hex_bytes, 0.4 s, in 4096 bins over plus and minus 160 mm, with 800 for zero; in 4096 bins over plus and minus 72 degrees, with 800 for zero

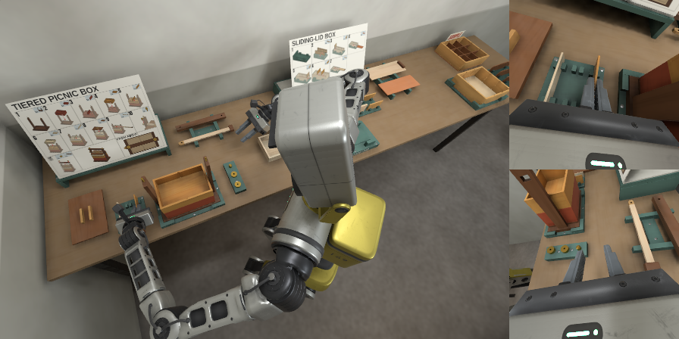R -7 831 625, -72 57 -40, -49 0 87, 36. L -397 918 326, -31 63 71, 91 0 40, 3. Base. Camera 958, 5 87 49, 100 -6 0

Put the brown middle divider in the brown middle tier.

800800800800800800AD0A938065D8800800800FFD800800800
